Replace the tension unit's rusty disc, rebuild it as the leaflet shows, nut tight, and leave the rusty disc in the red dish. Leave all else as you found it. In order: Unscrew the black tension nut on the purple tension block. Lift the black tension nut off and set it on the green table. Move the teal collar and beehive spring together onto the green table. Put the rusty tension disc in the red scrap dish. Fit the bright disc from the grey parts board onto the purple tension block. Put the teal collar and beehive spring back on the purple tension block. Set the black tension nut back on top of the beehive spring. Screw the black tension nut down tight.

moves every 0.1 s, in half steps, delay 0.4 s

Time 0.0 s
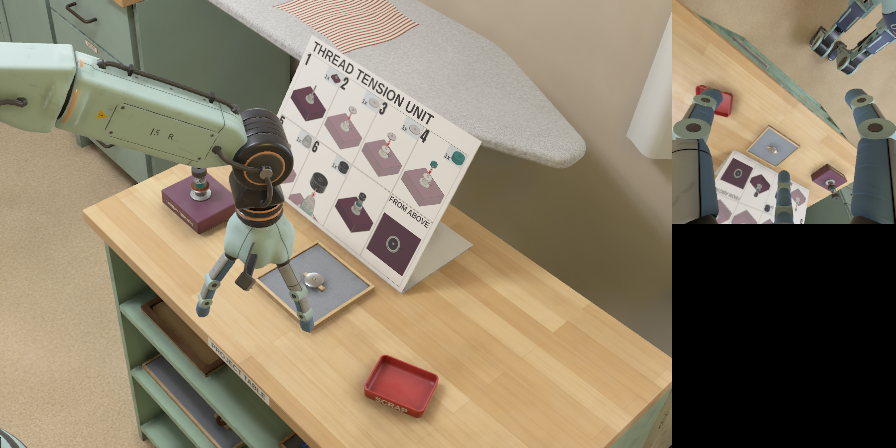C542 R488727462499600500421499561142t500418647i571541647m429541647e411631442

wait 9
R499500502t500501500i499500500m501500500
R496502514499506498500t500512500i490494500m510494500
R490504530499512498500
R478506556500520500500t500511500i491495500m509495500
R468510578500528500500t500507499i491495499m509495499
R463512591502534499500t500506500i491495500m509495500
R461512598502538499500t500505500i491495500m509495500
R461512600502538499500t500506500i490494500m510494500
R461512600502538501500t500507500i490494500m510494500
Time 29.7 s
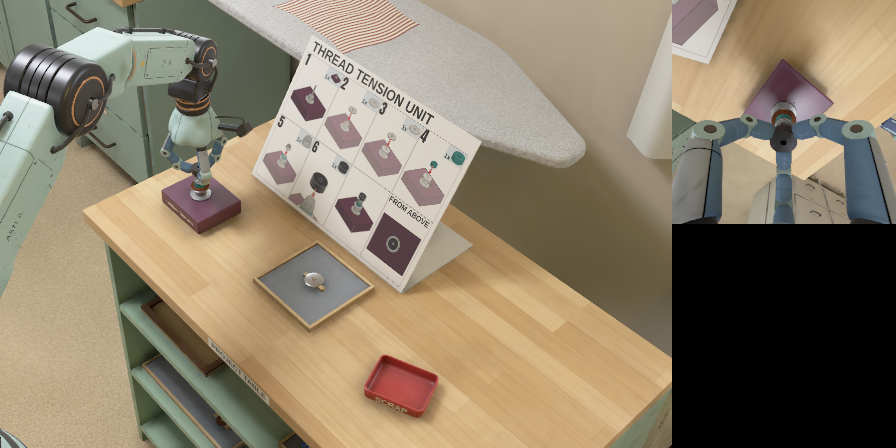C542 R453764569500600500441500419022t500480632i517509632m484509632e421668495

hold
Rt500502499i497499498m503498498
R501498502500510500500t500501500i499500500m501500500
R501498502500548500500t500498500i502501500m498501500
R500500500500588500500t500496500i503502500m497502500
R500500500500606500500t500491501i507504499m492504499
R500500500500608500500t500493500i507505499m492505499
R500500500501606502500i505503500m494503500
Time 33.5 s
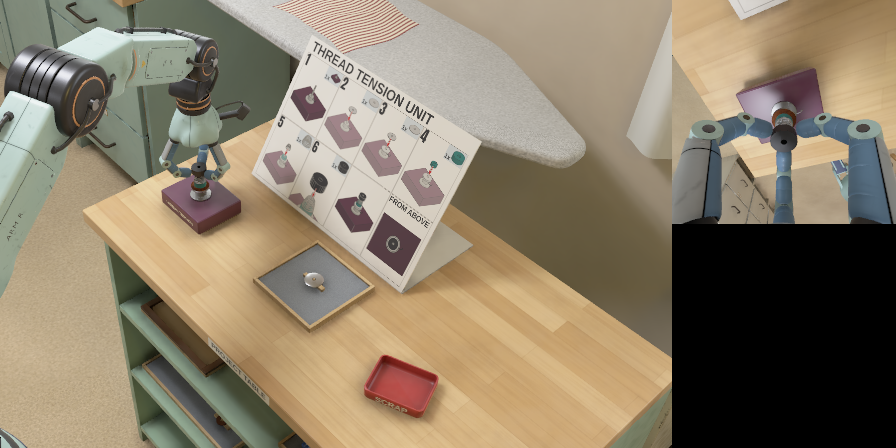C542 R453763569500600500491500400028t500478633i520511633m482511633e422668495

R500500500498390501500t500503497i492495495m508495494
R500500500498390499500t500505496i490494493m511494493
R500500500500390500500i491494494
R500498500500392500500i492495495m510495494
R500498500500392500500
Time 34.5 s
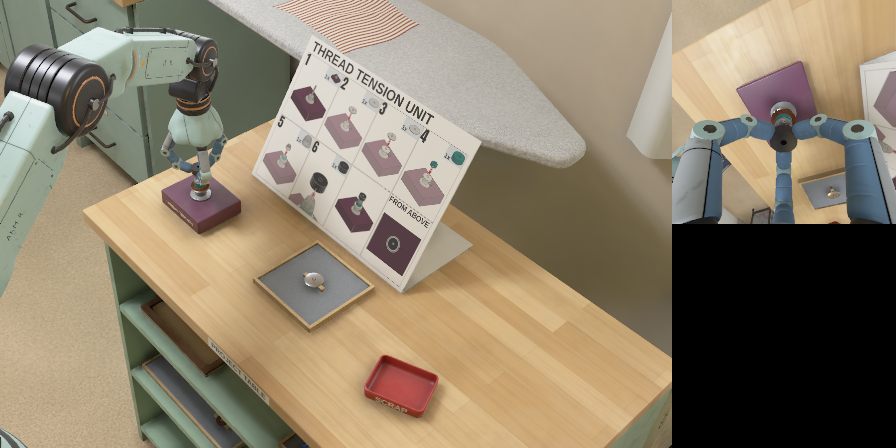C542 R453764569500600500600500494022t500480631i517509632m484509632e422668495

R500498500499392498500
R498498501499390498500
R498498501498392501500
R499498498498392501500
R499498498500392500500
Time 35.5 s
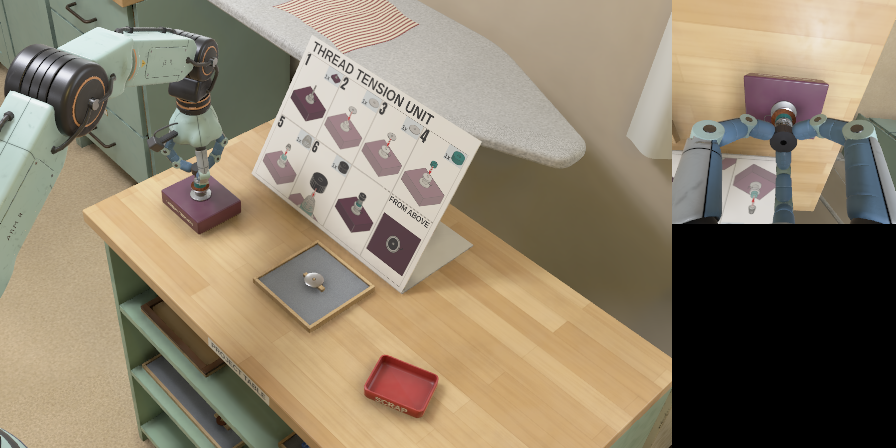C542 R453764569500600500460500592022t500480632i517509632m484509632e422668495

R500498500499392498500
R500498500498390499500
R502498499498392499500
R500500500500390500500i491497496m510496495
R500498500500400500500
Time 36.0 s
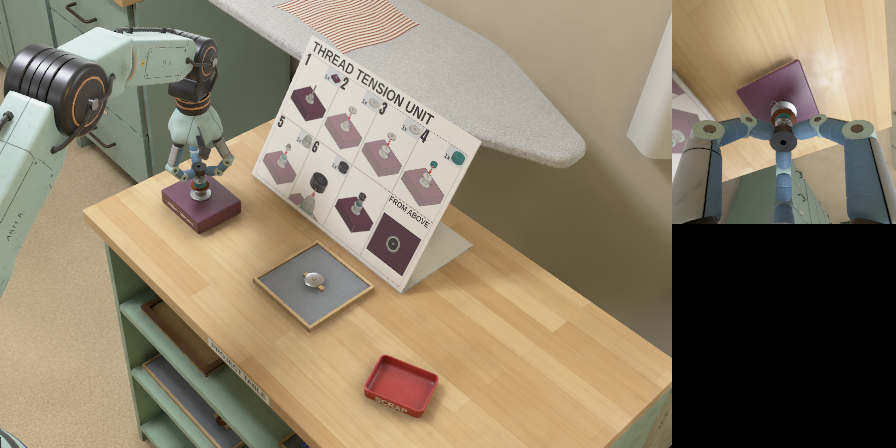C542 R453763569500600500401500513022t500480632i517509632m484508632e421668495

R500494500500436500500
R500490500
Rt500503498i492497495m508496495
R500498500500500500500t500502499i494498496m507497496
R500500500
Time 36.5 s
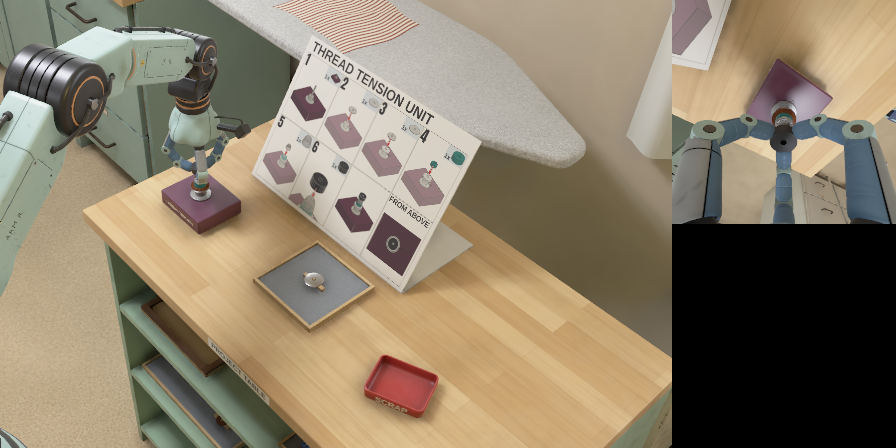C542 R453763569500600500436500423022t500480631i517509632m484509632e421668494

Rt500503499
R500498500
R500486500500502500500
R501474498500504500500
R504468484500510500500
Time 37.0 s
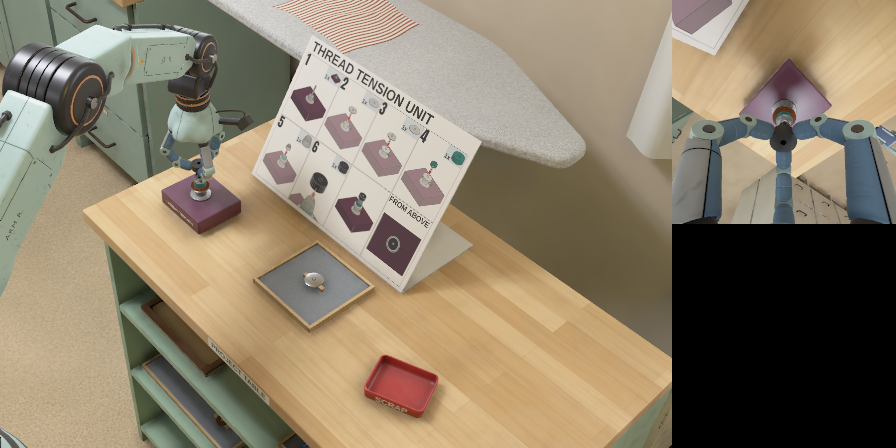C542 R453762569500600500445500417022t500480632i517509632m484509633e421668494

R508468469500516500500
R517478441500520500500
R523492417500522500500
R526500401498524501500
R526506399498524501500t500504498i493498496m508497495
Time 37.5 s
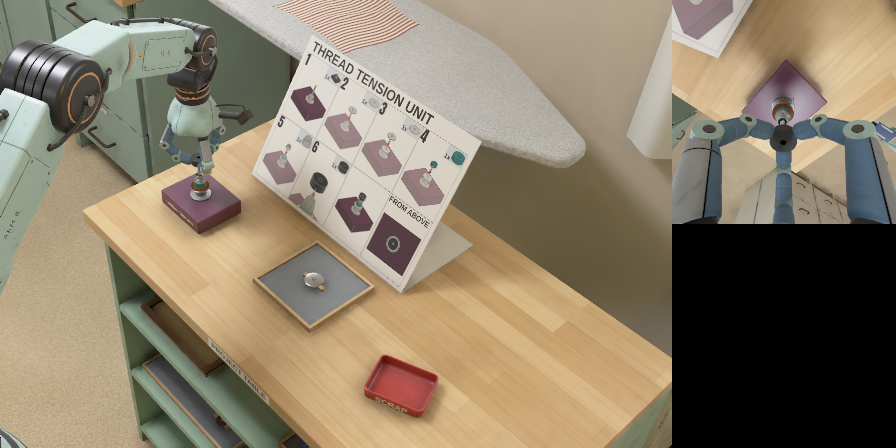C542 R453757568500600500441500419022t500480632i517509632m484509633e421665492

R526524406500524500500i492497496m509496495
R523548419500522500500t500505497i491497495m510496494
R515574448498512501500t500504498i492497496m509496495
R507596473m508497495
R502594493t500503499i494498497m507497496
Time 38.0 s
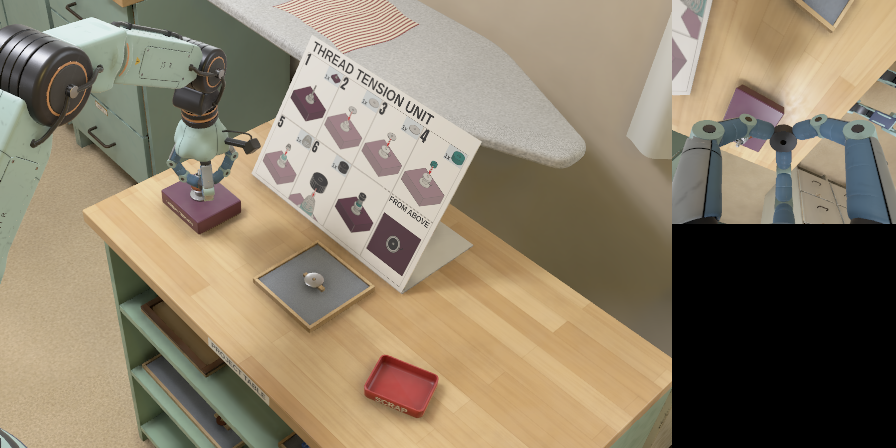C542 R459755545500600500426500433022t500480632i517509632m484509633e421652478

R500580500i493498497
R500556500t500504498i492497496m509496495
R500534500t500505497i491497495m510495494
R500522500t500504498i492497496m508496495
R500514500t500503499i494498497m507497496
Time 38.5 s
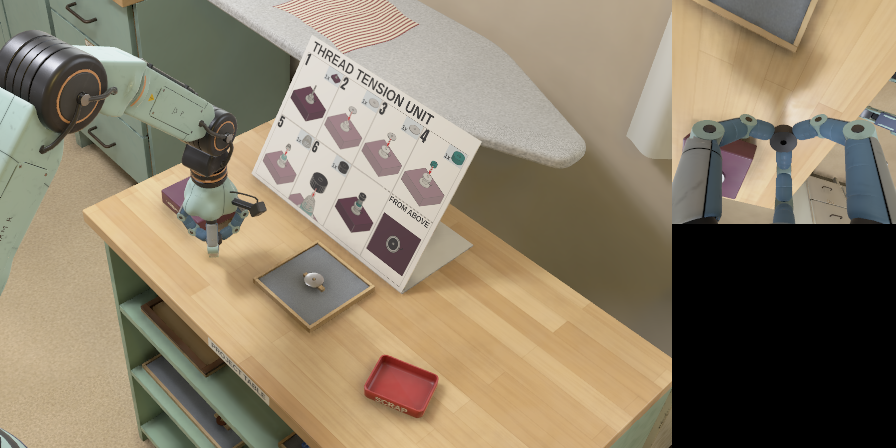C542 R463775533500600500419500441022t500480632i517509632m484509632e426655479

R500508500
hold
hold
Rt500502499i495499498m505498497
R500500500500502500500t500501499i498500499m502499499
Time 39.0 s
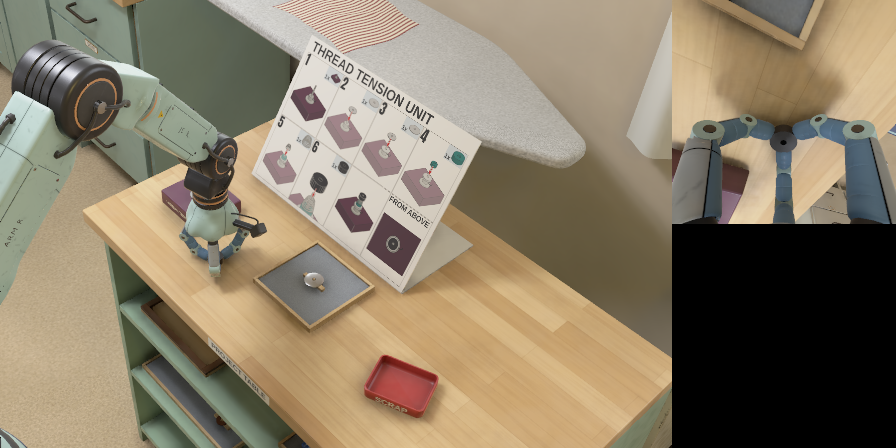C542 R463785533500600500419500441022t500480632i517509632m484509632e429660483

Rt500499500i501500500m499500500
R500498500t500497500i503501500m498501500
R500486500t500495500i504502500m496503500
R500468500t500487501i511507500m488508499
R500440500t500490501i509506500m489507500
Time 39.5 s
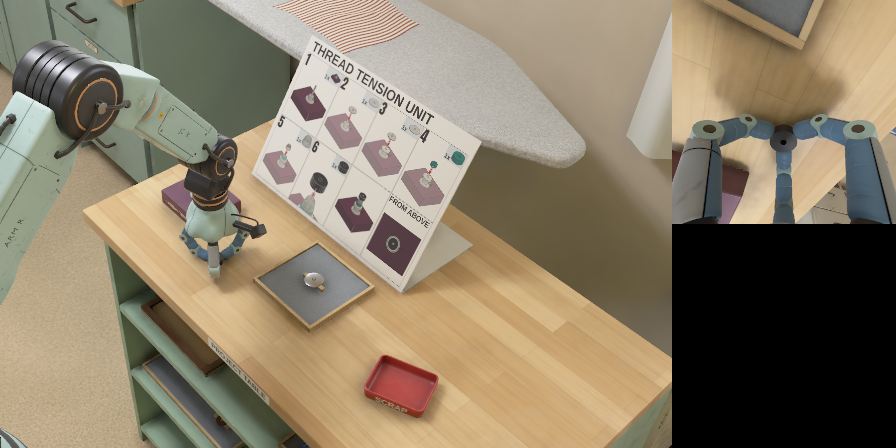C542 R463785533500600500419500442023t500480632i517510632m484509633e429660483

R499416502t500494500i506504500m492504500
R496400509m497501500
R493402521t500505500i495497500m505497500
R487426549t500511500i490494500m511494500
R479454581t500511500
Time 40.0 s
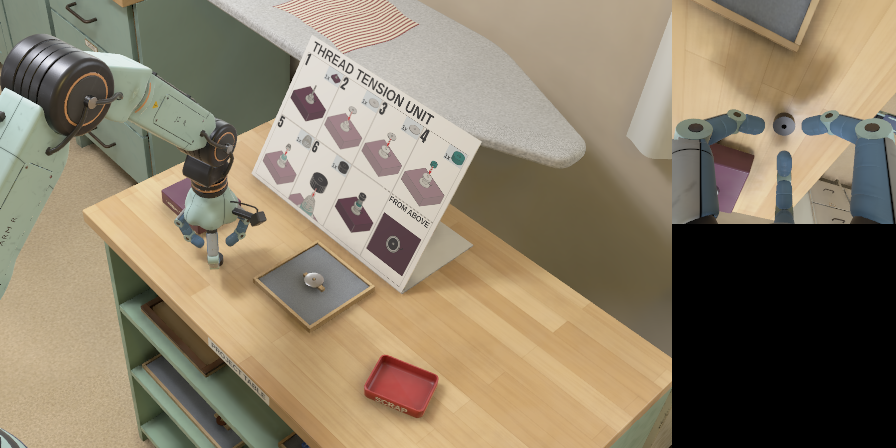C542 R463776533500600500419500442046t500468633i527515632m473516632e427656480

R474484599t500506500i496498500m504498500
R473498603t500503500i497499500m503498500
R474504599t500500499i498499499m502499499
R476506586t500502500i498499500m502499500
R485510558t500500499i497498499m503498498
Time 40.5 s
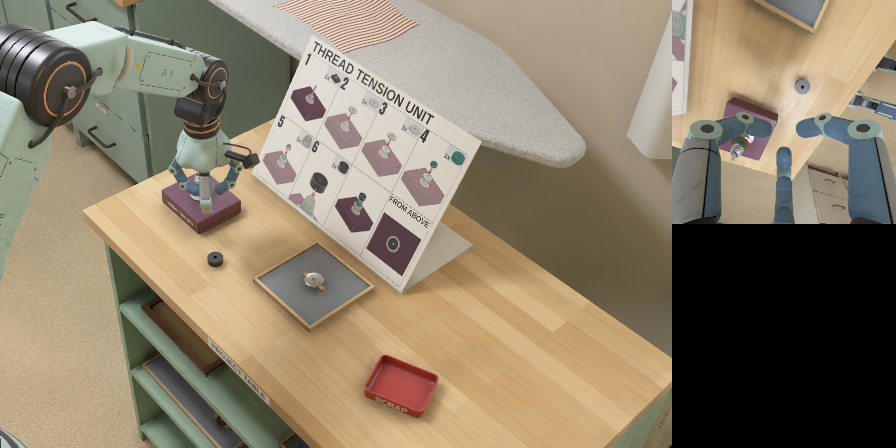C542 R460756543500600500419500442031t500476633i520511632m480512633e422651478

R492512531t500499500i500500501m500500501
R496508514t500501500
Rt500501501m499501501
hold
hold
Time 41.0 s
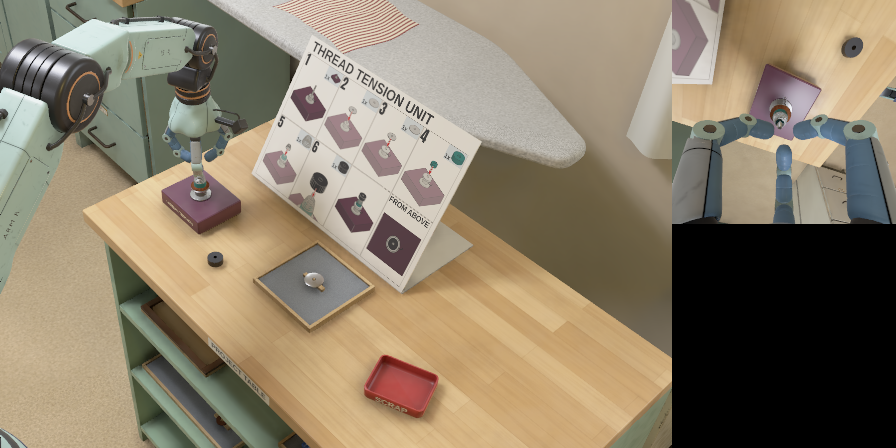C542 R453758568500600499419500441023t500479632i517510632m484509632e421665492

hold
R502510499
R502524499
R500538500
R500546500
R500540500
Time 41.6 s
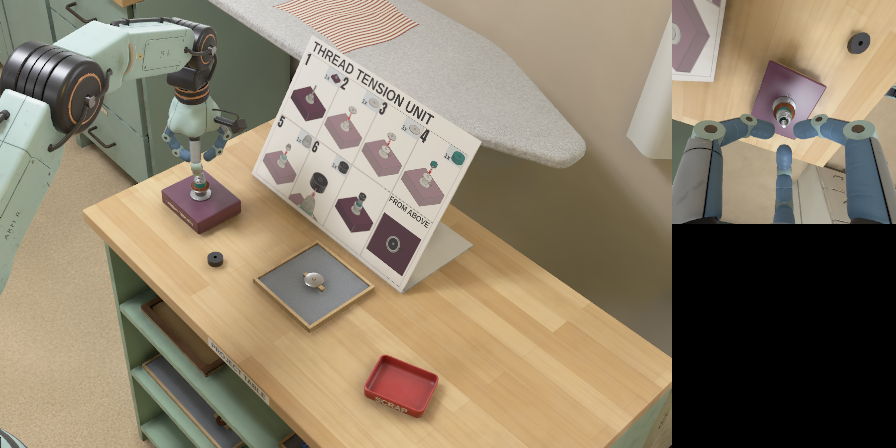C542 R453758569500600500419500441024t500480633i517510633m483510633e421667494

R500528500
R500520500
R500516500
R500510500
hold
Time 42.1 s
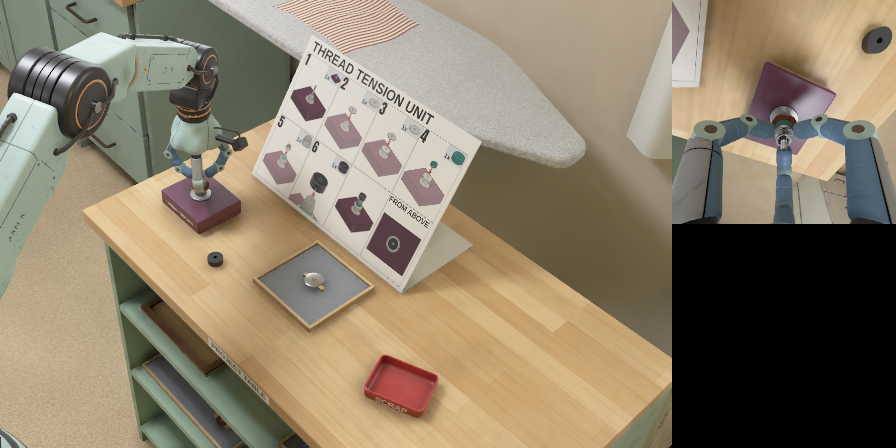C542 R453768569500600500419500441024t500480633i517510633m483510633e422670496

Rt500505500i496498500m504497500
hold
Rt500505500i496498500
Rt500500499i499499499m501499499
Rt500502498i496498497m504498497
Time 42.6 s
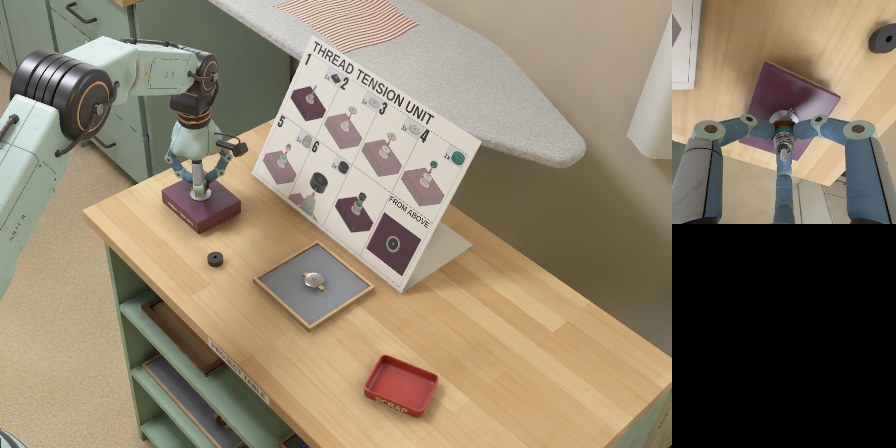C542 R453771569500600500419500442023t500480633i517510632m483510632e422671496

Rt500503496i494496495m506496495
Rt500504497i494497496m506497496
Rt500503498i495497497
hold
hold
R500494500
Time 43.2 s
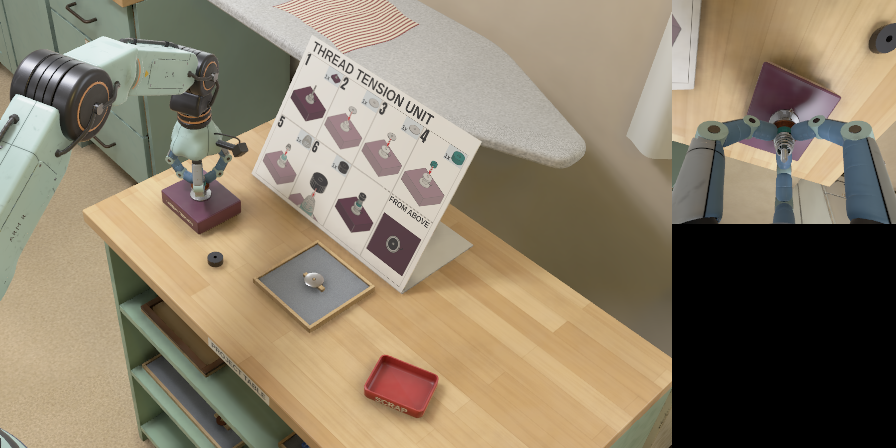C542 R453771569500600500419500442018t500483632i515509632m485509632e422671496

R500484500
R500474500
R500468500
R500462500
R500458500
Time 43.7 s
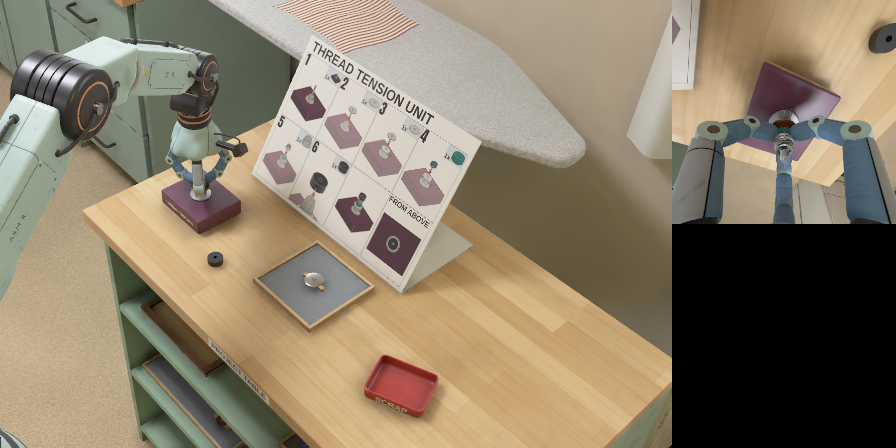C542 R453771569500600500419500442017t500483631i515508631m486509631e422671496

R500464500
R500472500
R500486500
hold
hold
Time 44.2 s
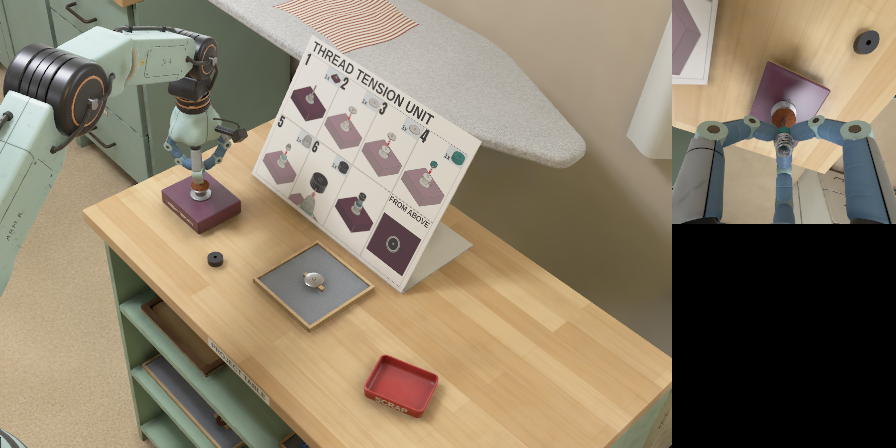C542 R453762569500600500419500441017t500483631i515508631m486509631e421668494

R510502493
R524500483
R545500469
R563500458500502500500
R575500450500504500500
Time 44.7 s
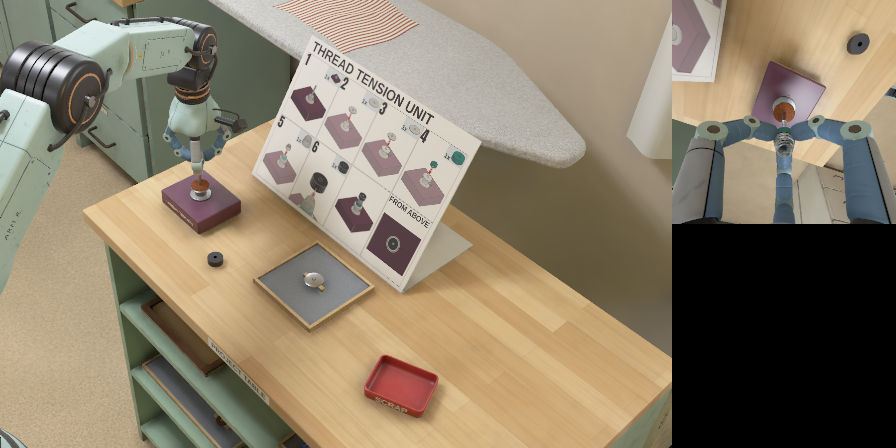C542 R453758569500600500419500441017t500483631i515508631m486509631e421666493

R580504444500504500500
R579520447500504500500
R570540453
R545568469499502498500
R522588483
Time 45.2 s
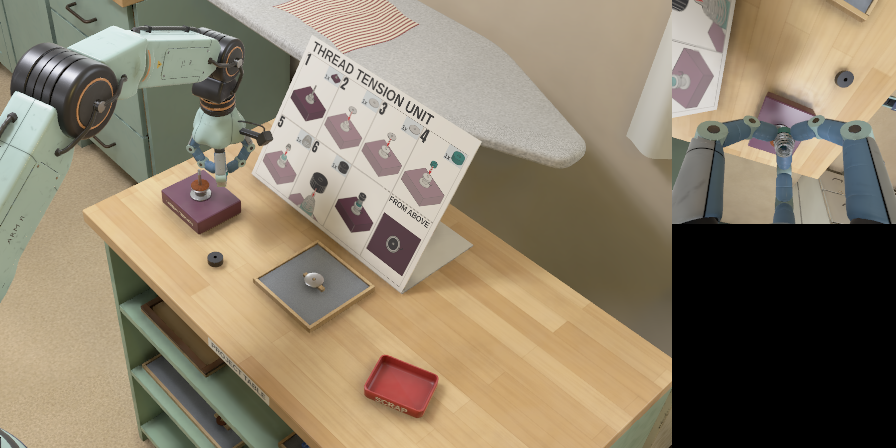C542 R467758560500600500418500443017t500483631i515508631m486509631e427665489

R507590496
R502576499
R500552500
R500530500
R500520500
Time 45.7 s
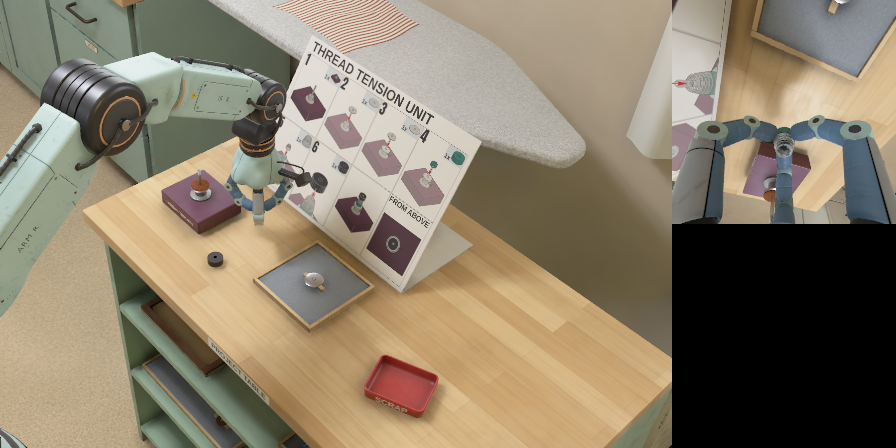C542 R482772549500600500417500445017t500483631i515508631m486509631e435670487

R500512500i494499498m505496498
R500506500
hold
R500502500
hold
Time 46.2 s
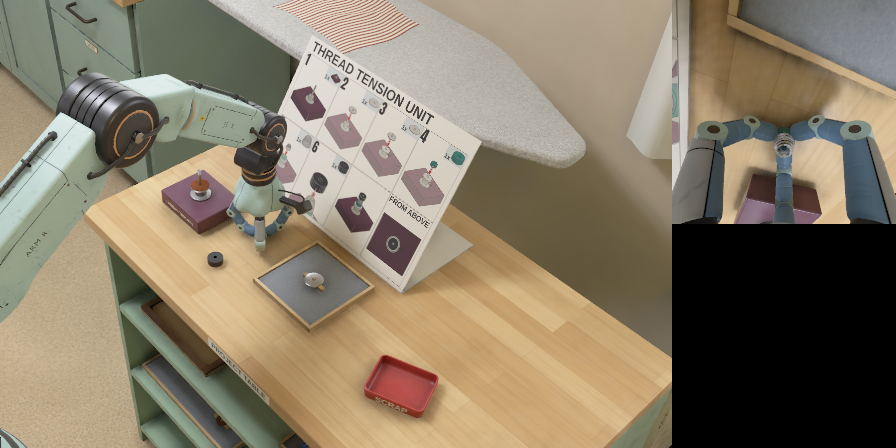C542 R482785549500600500417500445017t500483631i515508631m486509631e438676490

Rt500502499i496498498m504497498
Rt500501499i499499499m501499499
Rt500499500i501501500m499500500
Rt500497500i503502500m497502500
R500500500500502500500t500495500i504503500m496503500
R500494500t500486502i512507501m488507501
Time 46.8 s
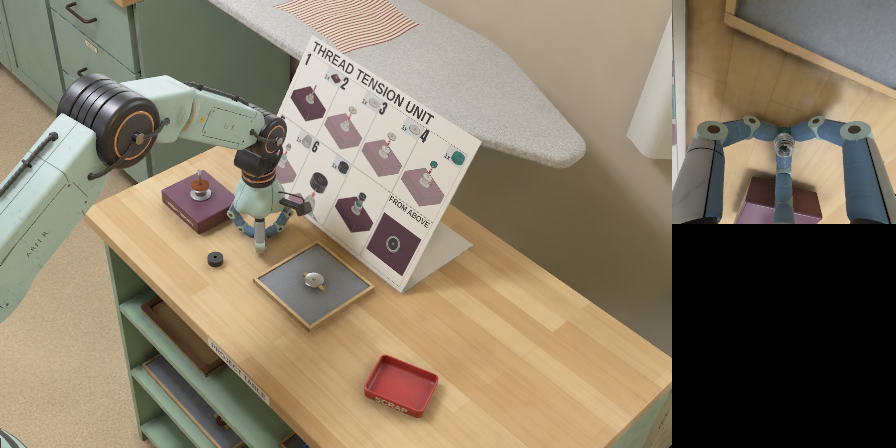C542 R482786549500600500417500445017t500483632i514509632m485508632e438677490

R500482500t500488501i512506501m489507501
R500462500t500493501i508504501m493504501
R500444500t500499499i502501500
R500438500
R500442500
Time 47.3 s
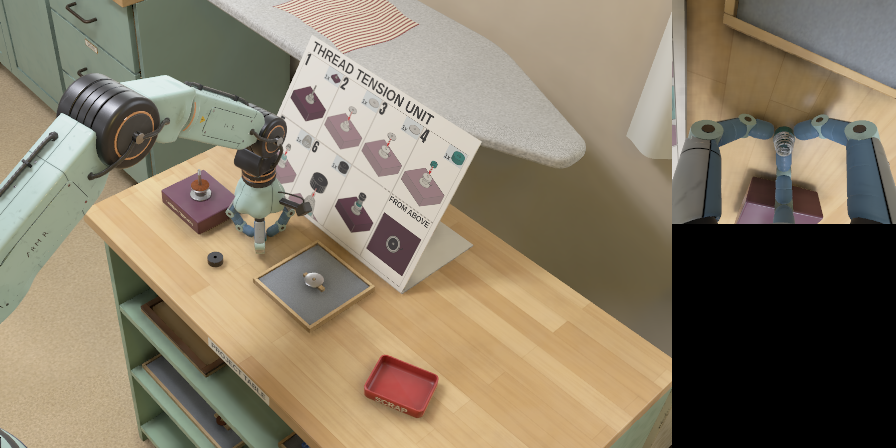C542 R482786549500600500416500445025t500479632i517511632m482510632e438676490

R500458500
R500472500
R500488500
R500496500
hold
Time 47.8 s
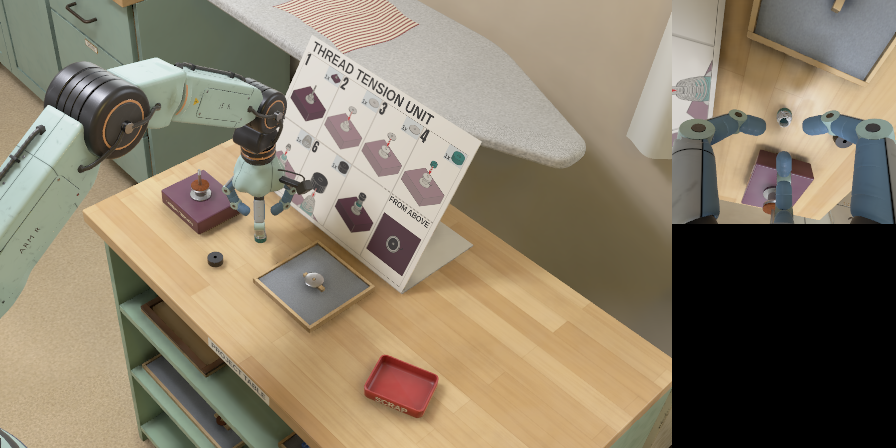C542 R482772549500600500416500445044t500470632i526515633m474515633e435670487

hold
Rt500498502i502501502m498501502
Rt500487510i511506510m489506510
Rt500468516i528516515m473516515
Rt500456513i537521513m463521513
Rt500464505i534520505m466520505
Rt500477499i522512499m478513499
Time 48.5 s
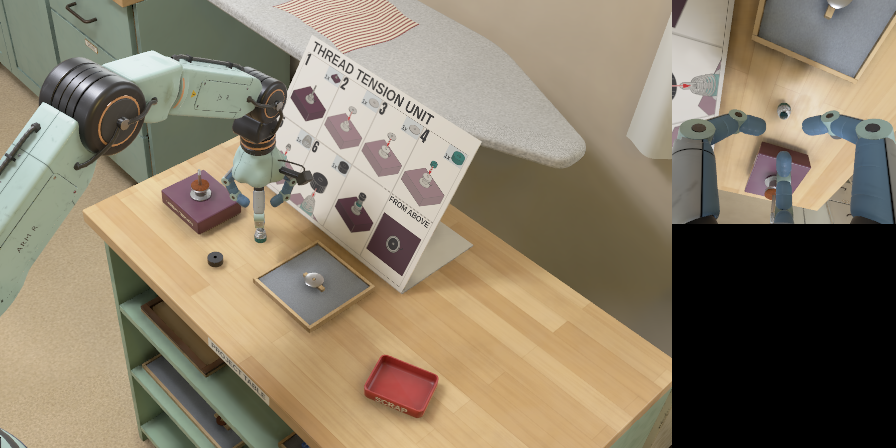C542 R482768549500600500416500445044t500470632i526515633m474515633e435668486

Rt500490498
hold
Rt500497499
R500494500t500509501i492496500m508495500
R500482500t500515500i489494500m510494500
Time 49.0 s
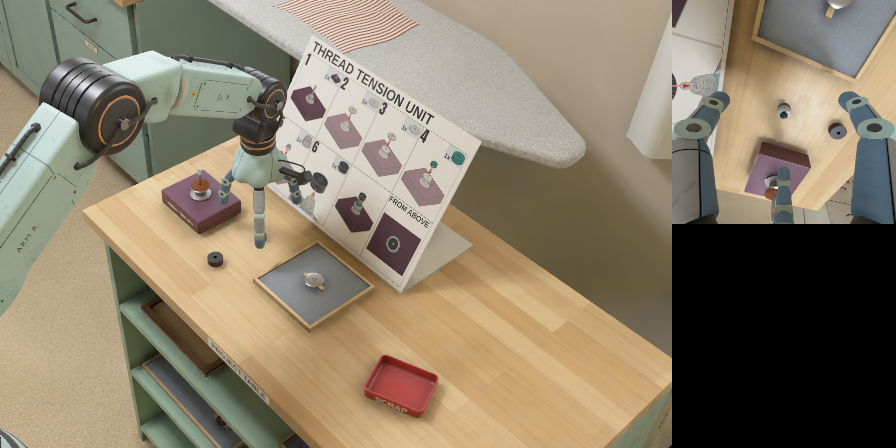C542 R482768549500600500416500445139t500423648i568539648m432539648e435668486

R499464502t500512500i490495500
R493440504t500508499i491495499m508495499
R480434512t500504499i490495499m509495499
R455452531t500504500i490494500m509495500
R430478548t500505500i489494500m510494500
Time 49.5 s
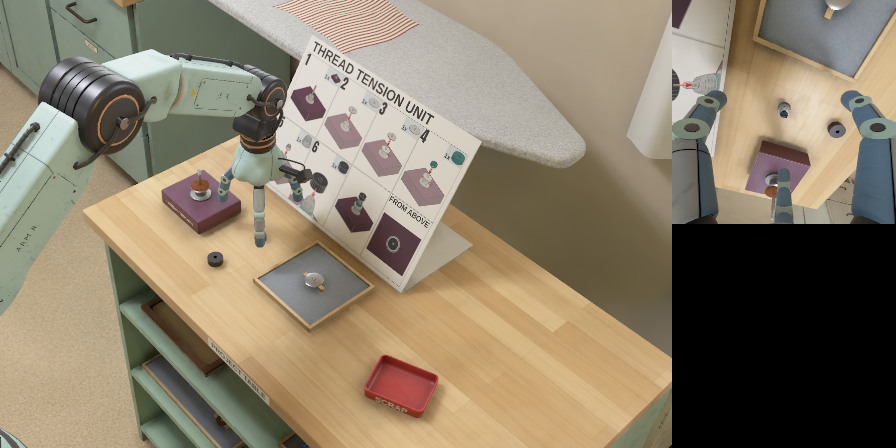C542 R482766549500600500416500445132t500426648i564537647m436537648e434667486

R418496556t500507500i489493500m511494500
R414502557t500508500i489494500m510494500
R419504554t500508500i489494500m510494500
R432506548t500508500i496498500m510494500
R459512530t500508500i496497500m504498500
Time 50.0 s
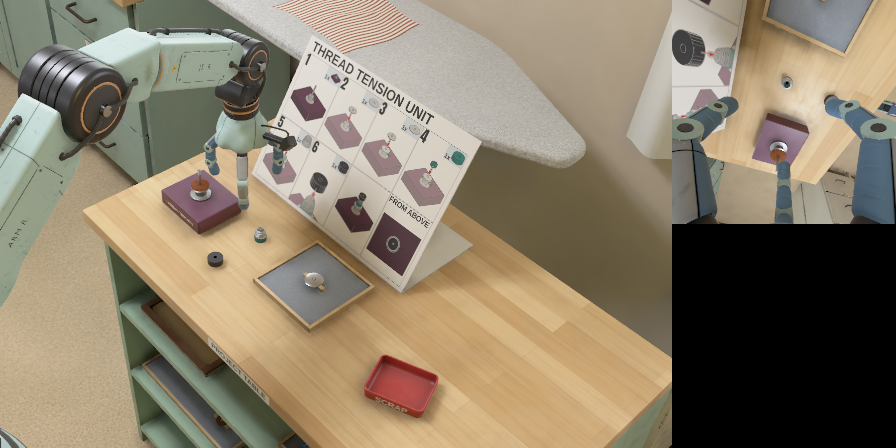C542 R473754556500600500416501445105t500436647i550529647m448530647e429663486

R479514514t500509500i497498500m504498500
R493506504t500511500m503499500
Rt500502499i496498499m505497499
Rt500502500i499499500m502499500
Rt500502500i497498500m503498500
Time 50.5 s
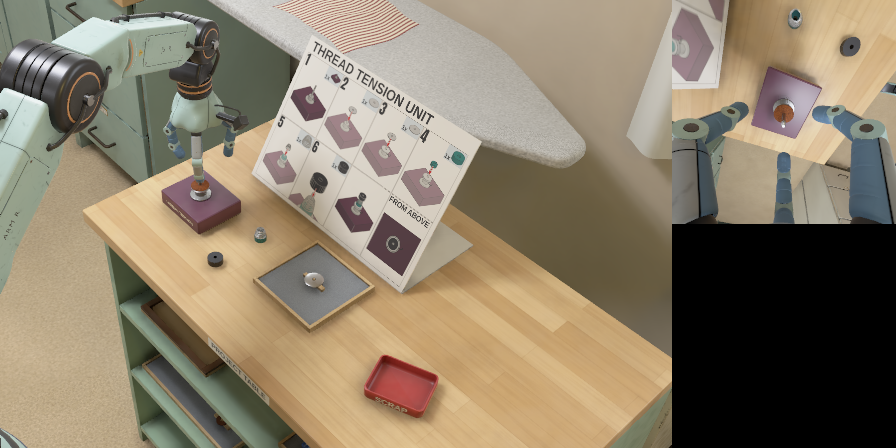C542 R454755568501600500416500445077t500448647i538522647m462522647e421666493

Rt500507499i494496499m506497499
Rt500501500i499500500m500499500
Rt500502500i502501500m498501500
hold
R500504500t500505500i496498500m504498500
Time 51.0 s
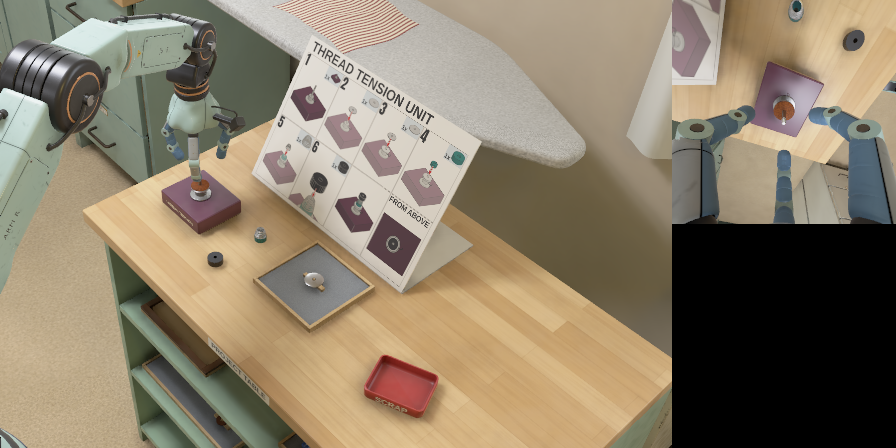C542 R453756569500600500416500445067t500456647i535520646m466520646e421666493

R500514500t500505500i496498500m504498500
R500526500t500505500
R500538500t500505500i496498500m504498500
R500542500t500501500i499500500m501500500
R498538501t500504499i495497499m506497499
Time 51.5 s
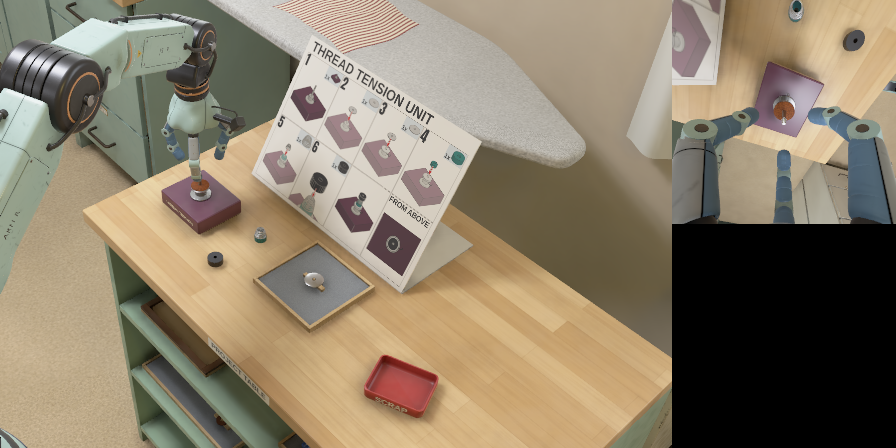C542 R453756569500600500416500445062t500460646i534519646m466519646e421666493

R499532502t500501500i499500500m501499500
R500524500t500504499i496497499m505497499
R500516500t500500501i500500501m500499500
Rt500504499i496497499m505497499
R500502500t500499501i502501501m498501501
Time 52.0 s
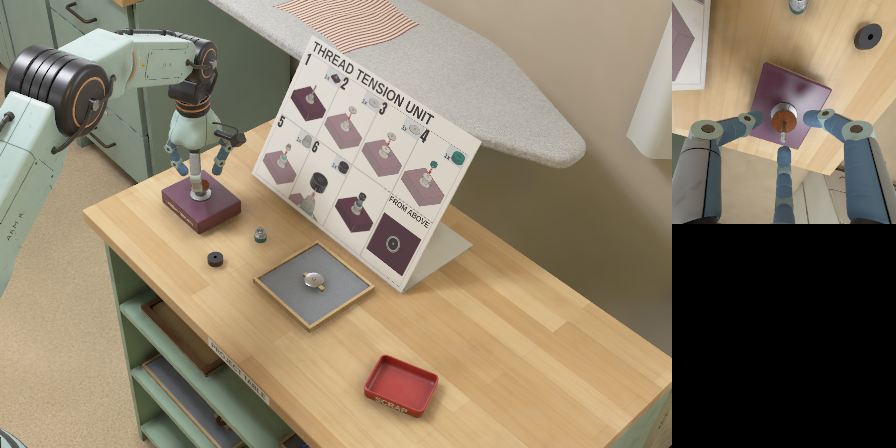C542 R453765569500600500416500445051t500466646i529517646m471517646e422669495

Rt500503500i498499501m501499501
Rt500503501i498499501m502499501
Rt500505500i496498500m504498500
Rt500505500i495497500m504498500
Rt500505500i496498500m504498500
